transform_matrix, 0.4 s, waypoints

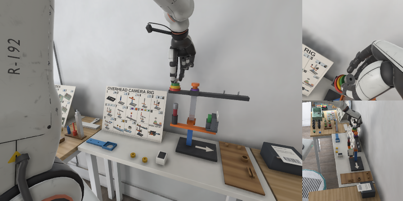R 657 127 382, 1 1 -100, 95 32 1, 29, tips 28 39 176, 32 92 178, 2 87 177, -14 59 88, -31 57 80. Camera 74 -211 481, 72 62 -31, 65 -76 1
matrix: -0.318 0.948 0.012 0.657 0.948 0.318 0.006 0.127 0.002 0.013 -1.000 0.382; gripper: 0.029; thumb: 0.028 0.039 0.176; index: 0.032 0.092 0.178; middle: 0.002 0.087 0.177; ring: -0.014 0.059 0.088; little: -0.031 0.057 0.080

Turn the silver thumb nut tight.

matrix: -0.317 0.948 0.011 0.657 0.948 0.317 0.006 0.127 0.002 0.013 -1.000 0.382; gripper: 0.016; thumb: 0.014 0.050 0.175; index: 0.040 0.077 0.177; middle: 0.016 0.088 0.176; little: -0.030 0.057 0.079
